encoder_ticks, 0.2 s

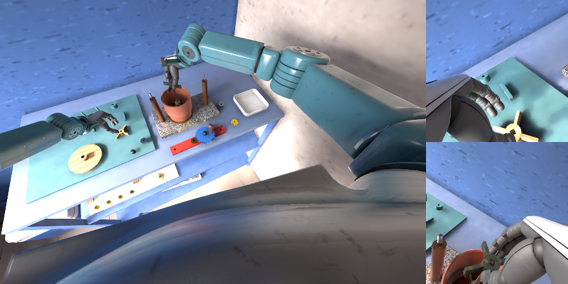R joints 77 12 -79 63 59 -51 48, 620 8 214, -6 28 -96, 98 21 0, 23, tips 15 27 124, 24 65 125, 7 66 125. L joints 70 45 -102 66 58 -21 63, 595 315 58, 5 -27 -96, -98 -19 0, 38, tips 15 -20 124, 23 -73 126, 6 -73 125. Torso joints 408. Base. Camera 100 -17 626, 46 -13 -88, -27 -96 0
2923,2189,1152,2770,2716,1465,2591,23,15,27,124,24,65,125,7,66,125,2847,2559,891,2800,2708,1810,2763,38,15,-20,124,23,-73,126,6,-73,125,408,0,0,2048

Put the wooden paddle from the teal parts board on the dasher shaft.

2954,2199,1171,2795,2735,1422,2589,9,16,39,121,23,60,124,6,59,123,2847,2559,891,2801,2707,1810,2763,38,15,-20,124,23,-73,125,6,-74,125,408,0,0,2048
